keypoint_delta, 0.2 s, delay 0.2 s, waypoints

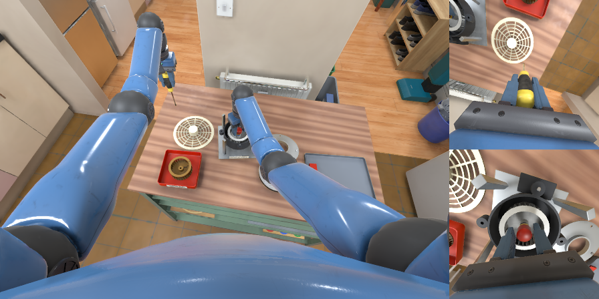R 65 772 533, 0 100 0, 89 0 46, 38. L -227 583 637, 0 100 0, -100 0 0, 27. Base. Head -1 61. Camera 873, 0 87 49, 100 0 0

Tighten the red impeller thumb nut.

R500500500510500485490500514 L500500500526499499474499500 B500500500 E504497
